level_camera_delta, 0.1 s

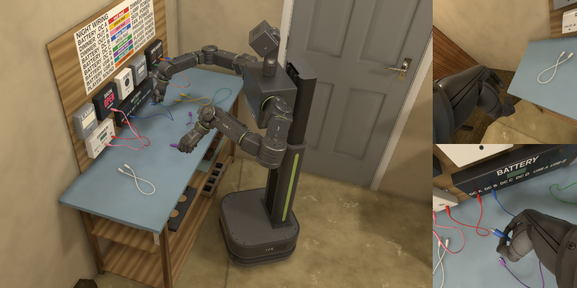R -294 1168 1722, -7 62 -78, -38 71 60, 0, tips 15 30 90, 16 47 91, 6 38 53, -8 36 47, -18 35 42. L -91 1060 1235, -7 99 12, 84 0 55, 12, tips 14 -22 91, 14 -57 91, 5 -36 62, -8 -34 56, -18 -33 50. Base. Camera 2120, 2 64 77, 100 -3 0

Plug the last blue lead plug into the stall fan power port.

R500500502500500500499t503522485i505480484m500500500r500500500l500500501 L501499502500500500501t500500500i500500500m499500500r500499500l500500500 B508510480
